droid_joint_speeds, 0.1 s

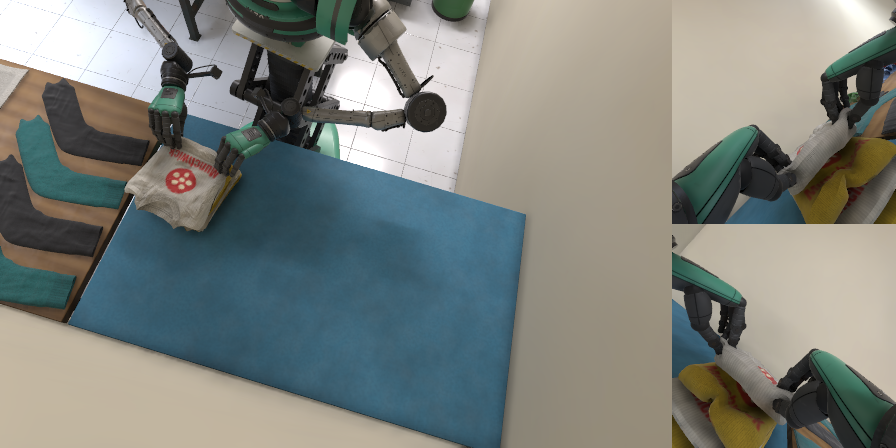R joints 23 55 -52 135 -28 -41 74, 459 -55 122, 63 30 -72, 65 30 70, 3, tips 15 34 124, 21 52 126, 4 53 127, -13 48 122, -28 49 109. L joints 38 64 -67 136 -31 -44 87, 459 75 122, 63 -29 -72, -65 30 -69, 3, tips 16 -35 125, 21 -53 126, 3 -52 127, -12 -47 122, -28 -49 109. Torso joints 246. Base. Camera 802 483 1031, -35 -8 -93, -45 89 9

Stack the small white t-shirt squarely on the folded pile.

[-0.13, -0.04, -0.01, -0.03, -0.18, 0.02, 0.06, 1.00, 0.000, 0.000, 0.000, 0.000, 0.000, 0.000, 0.000, 0.000, 0.000, 0.000, 0.000, 0.000, 0.000, 0.000, 0.000, -0.13, 0.00, -0.02, -0.02, -0.21, 0.01, 0.10, 1.00, 0.000, 0.000, 0.000, 0.000, 0.000, 0.000, 0.000, 0.000, 0.000, 0.000, 0.000, 0.000, 0.000, 0.000, 0.000, 0.000, 0.000, 0.000, 0.00]
